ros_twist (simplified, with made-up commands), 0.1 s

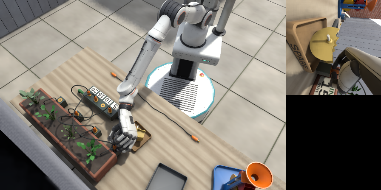R 883 -255 68, 75 -43 -50, 53 84 7, 0, tips 19 51 153, 27 79 157, 9 64 89, -14 62 79, -31 60 72. Base. Camera 1199 -40 1086, -53 -13 -83, -26 96 1

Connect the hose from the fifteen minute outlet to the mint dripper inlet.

twist: {linear: {x: 0.004, y: -0.001, z: 0.039}, angular: {x: 0.00, y: 0.00, z: 0.00}}
gripper: {position: 0.000}
thumb: {thumb_x: 0.000, thumb_y: 0.000, thumb_z: 0.000}
index: {index_x: 0.000, index_y: 0.000, index_z: 0.000}
middle: {middle_x: 0.000, middle_y: 0.000, middle_z: 0.000}
ring: {ring_x: 0.000, ring_y: 0.000, ring_z: 0.000}
little: {little_x: 0.000, little_y: 0.000, little_z: 0.000}
cmd_vel: {linear: {x: 0.000, y: 0.000}, angular: {z: 0.00}}
